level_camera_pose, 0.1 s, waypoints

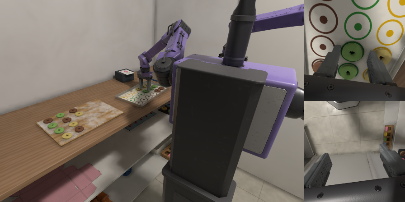R 384 268 831, 0 100 0, -82 0 57, 94. L -41 496 1160, 0 100 0, -84 0 55, 53. Base. Camera 534, 1 46 89, 100 -2 0
R596567458500600500418500557094 L490624540500600500416500555053 B500500500

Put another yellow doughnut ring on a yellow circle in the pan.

L471617523500600500409500541053 B500500501
